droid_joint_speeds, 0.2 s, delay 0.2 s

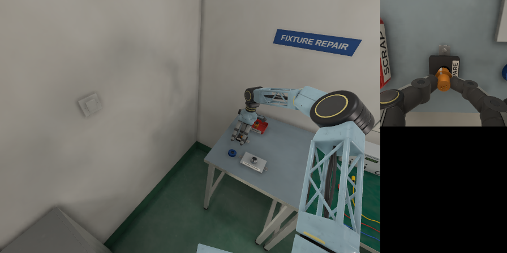R joints 18 62 43 71 -43 63 -128, 887 66 72, 0 -1 -100, -92 38 0, 15, tips 0 -20 175, 30 112 167, 0 18 177, -30 112 167. Torso joints 479. Camera 22 223 838, 72 17 -67, 23 -97 0

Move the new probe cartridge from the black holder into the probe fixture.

[0.13, -0.33, -0.05, 0.38, 0.18, -0.10, 1.05, 1.00, 0.000, 0.000, 0.000, 0.000, -0.025, 0.013, 0.000, 0.000, 0.000, 0.000, -0.024, 0.015, -0.002]
